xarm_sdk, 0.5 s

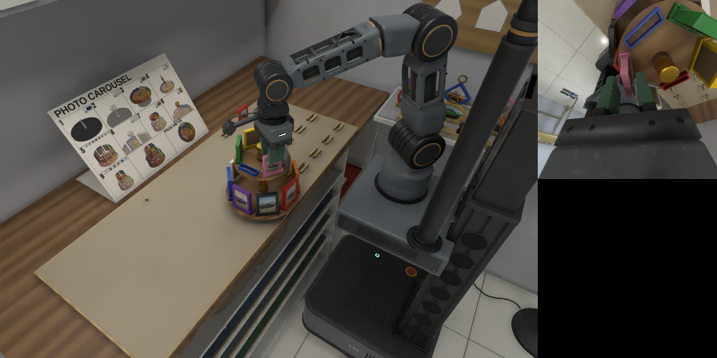R 326 308 221, 0 0 -100, 87 -50 0, 27. Base. Camera -45 863 770, 41 -60 -69, -83 -56 -1
arm.set_servo_cartesian([326.1, 307.7, 221.1, -180.0, -0.2, 60.1])
arm.set_gripper_position(245)
base.move(0.0, 0.0, 0.0)

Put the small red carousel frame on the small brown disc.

arm.set_servo_cartesian([383.5, 255.3, 250.9, -180.0, -0.4, 65.2])
base.move(0.1, 0.0, 0.0)
